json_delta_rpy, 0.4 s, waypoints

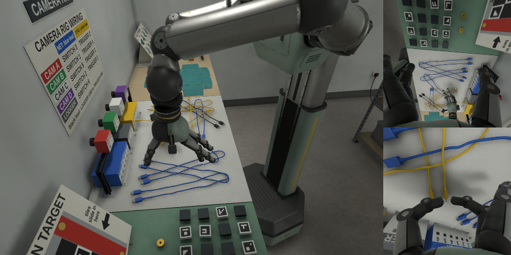R 573 -172 57, 5 10 -99, -34 94 7, 12, tips 0 -16 129, 23 100 131, 0 14 131, -23 102 129. L 645 281 334, 1 0 -100, 94 -33 1, 126, tips 0 76 145, 23 -102 129, 0 -74 147, -23 -102 129. Base. Camera 748 715 791, -27 -74 -62, -92 38 -5

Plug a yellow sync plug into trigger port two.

{"right": {"position": {"x": 4.3, "y": 4.8, "z": -5.7}, "rotation": {"roll": 0.4, "pitch": -0.2, "yaw": 2.0}, "thumb": {"thumb_x": 0.0, "thumb_y": 0.2, "thumb_z": -0.2}, "index": {"index_x": 0.0, "index_y": 3.0, "index_z": -2.9}, "middle": {"middle_x": 0.0, "middle_y": -0.3, "middle_z": 0.2}, "ring": {"ring_x": 0.0, "ring_y": -0.2, "ring_z": -0.1}}, "left": {"position": {"x": -0.3, "y": -0.4, "z": 0.3}, "thumb": {"thumb_x": 0.0, "thumb_y": 0.2, "thumb_z": -0.1}, "index": {"index_x": 0.0, "index_y": 0.3, "index_z": 0.7}, "ring": {"ring_x": 0.0, "ring_y": 0.3, "ring_z": 0.7}}, "base": {"forward": -0.1, "left": 0.0, "turn_left": 0.0}}
